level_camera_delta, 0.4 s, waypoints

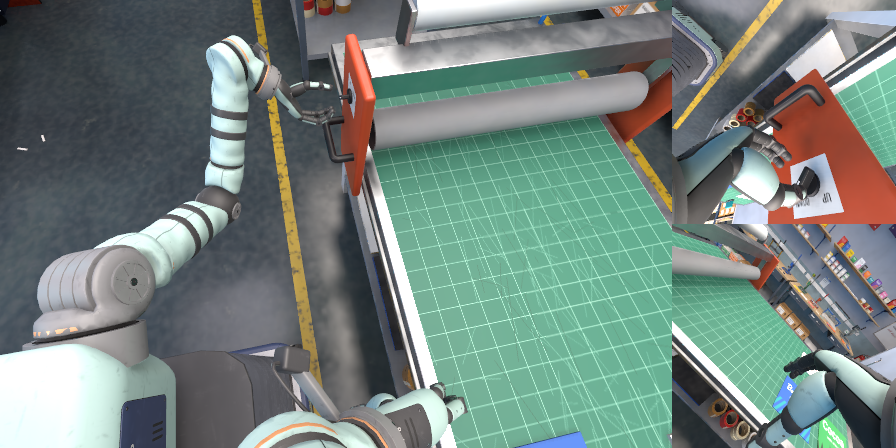R 75 399 -42, 0 100 0, 98 0 19, 81, tips 13 -10 103, 18 89 104, 3 90 105. L -10 528 517, 98 0 20, -8 -91 41, 34, tips 13 -17 105, 18 -62 106, 3 -64 105. Camera 1606, 1 92 39, 100 -1 0

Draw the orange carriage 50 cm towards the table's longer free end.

R500500501 L495504499502501502503t500502500i500499500m500500500
